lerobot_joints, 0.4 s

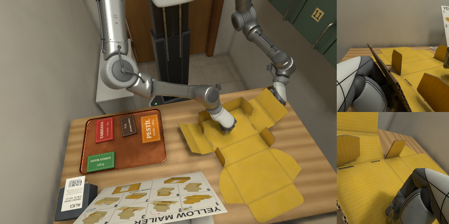R joints 51 26 -99 88 11 -42 86, 533 39 16, -8 6 -99, 86 51 -4, 0, tips 22 47 87, 19 49 134, 7 47 80, -11 43 72. L joints -4 18 -2 95 64 -49 -11, 523 250 29, 7 -64 -77, -98 10 -16, 0, tips 22 -48 87, 19 -51 134, 6 -47 81, -11 -43 71. Torso joints 866. Base. Camera 807 -281 751, -52 11 -85, 32 94 -7
{"right_j1.pos": 50.6, "right_j2.pos": 25.6, "right_j3.pos": -99.4, "right_j4.pos": 87.9, "right_j5.pos": 10.5, "right_j6.pos": -41.9, "right_j7.pos": 85.6, "right_grip.pos": 0, "right_thumb_x.pos": 22.4, "right_thumb_y.pos": 47.3, "right_thumb_z.pos": 86.8, "right_index_x.pos": 19.0, "right_index_y.pos": 49.1, "right_index_z.pos": 133.6, "right_middle_x.pos": 6.5, "right_middle_y.pos": 47.2, "right_middle_z.pos": 80.5, "right_ring_x.pos": -10.9, "right_ring_y.pos": 43.0, "right_ring_z.pos": 71.6, "left_j1.pos": -3.9, "left_j2.pos": 18.3, "left_j3.pos": -1.6, "left_j4.pos": 95.5, "left_j5.pos": 64.1, "left_j6.pos": -49.1, "left_j7.pos": -10.6, "left_grip.pos": 0, "left_thumb_x.pos": 22.5, "left_thumb_y.pos": -47.6, "left_thumb_z.pos": 86.8, "left_index_x.pos": 18.9, "left_index_y.pos": -51.2, "left_index_z.pos": 134.4, "left_middle_x.pos": 6.2, "left_middle_y.pos": -46.7, "left_middle_z.pos": 80.8, "left_ring_x.pos": -11.1, "left_ring_y.pos": -43.4, "left_ring_z.pos": 71.3, "t1.pos": 866.1, "forward.pos": 0.0, "left.pos": 0.0, "turn_left.pos": 0.0}

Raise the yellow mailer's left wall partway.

{"right_j1.pos": 49.6, "right_j2.pos": 24.4, "right_j3.pos": -99.8, "right_j4.pos": 85.3, "right_j5.pos": 10.2, "right_j6.pos": -41.1, "right_j7.pos": 85.6, "right_grip.pos": 0, "right_thumb_x.pos": 22.2, "right_thumb_y.pos": 48.0, "right_thumb_z.pos": 87.4, "right_index_x.pos": 13.9, "right_index_y.pos": 83.9, "right_index_z.pos": 137.9, "right_middle_x.pos": 6.2, "right_middle_y.pos": 46.9, "right_middle_z.pos": 80.0, "right_ring_x.pos": -10.9, "right_ring_y.pos": 43.0, "right_ring_z.pos": 71.5, "left_j1.pos": -5.8, "left_j2.pos": 12.1, "left_j3.pos": -7.9, "left_j4.pos": 108.3, "left_j5.pos": 34.5, "left_j6.pos": -52.5, "left_j7.pos": 1.7, "left_grip.pos": 0, "left_thumb_x.pos": 22.4, "left_thumb_y.pos": -47.9, "left_thumb_z.pos": 86.8, "left_index_x.pos": 17.9, "left_index_y.pos": -53.2, "left_index_z.pos": 135.4, "left_middle_x.pos": 6.2, "left_middle_y.pos": -46.8, "left_middle_z.pos": 80.8, "left_ring_x.pos": -11.1, "left_ring_y.pos": -43.3, "left_ring_z.pos": 71.9, "t1.pos": 864.6, "forward.pos": -0.1, "left.pos": 0.0, "turn_left.pos": 0.0}
